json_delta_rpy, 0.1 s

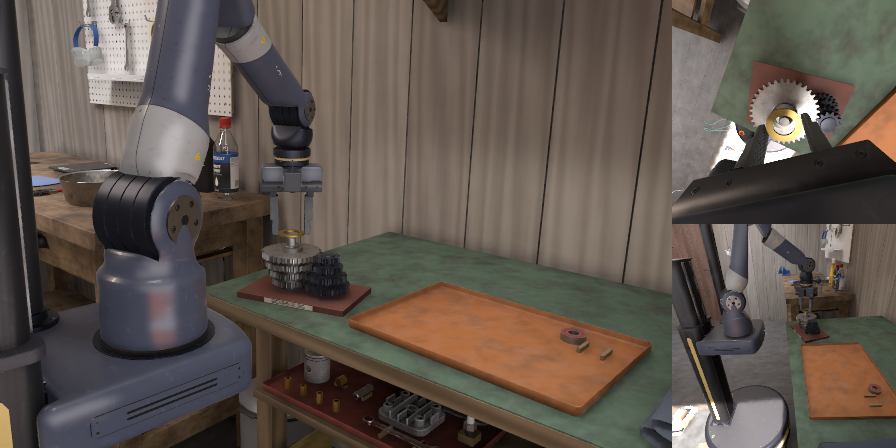R 415 114 131, 0 0 -100, 78 -63 0, 49. Base. Camera -332 -749 422, 69 68 -24, 71 -71 2

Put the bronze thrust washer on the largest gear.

{"arm": {"position": {"x": 0.4, "y": 0.1, "z": -0.3}, "grip": 0.39}}
